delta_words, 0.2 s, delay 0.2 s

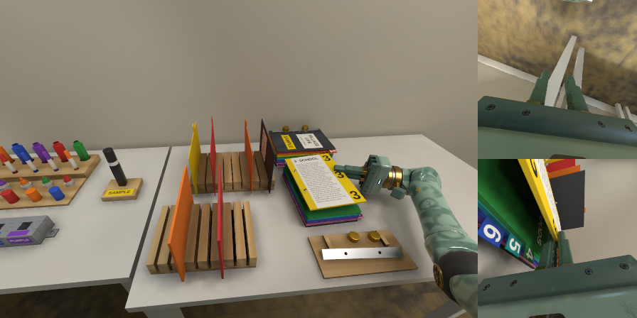R 298 408 480, -95 6 30, -6 -100 -1, 5. L -190 675 84, 18 96 24, -97 21 -13, 28. Base. Head -12 37. Camera 1336, 0 61 80, 100 0 0

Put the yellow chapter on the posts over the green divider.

R down 12 away 1 tipright 4 open 15 L right 0 B500500500
